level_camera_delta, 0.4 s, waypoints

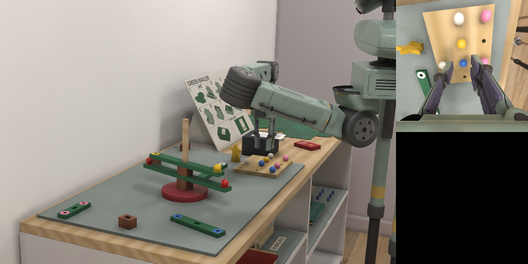R 231 487 1855, 0 100 -1, 86 -1 -51, 33. Base. Camera 585, 0 24 97, 100 -2 0

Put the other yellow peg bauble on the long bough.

R514518529501505500500 B500500500
